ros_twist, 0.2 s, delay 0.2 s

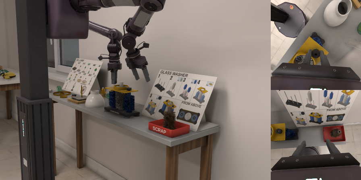R 366 -230 996, 43 0 -90, 1 -100 0, 71. L 445 127 927, 0 0 -100, 81 58 0, 28. Base. Camera -641 -1403 1221, 62 76 -18, 77 -63 1

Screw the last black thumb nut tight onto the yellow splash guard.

right_twist: {linear: {x: 0.000, y: 0.000, z: 0.000}, angular: {x: 0.00, y: 0.00, z: 0.00}}
right_gripper: {position: 0.071}
left_twist: {linear: {x: -0.001, y: 0.001, z: -0.011}, angular: {x: 0.00, y: 0.00, z: 0.00}}
left_gripper: {position: 0.018}
cmd_vel: {linear: {x: 0.000, y: 0.000}, angular: {z: 0.00}}
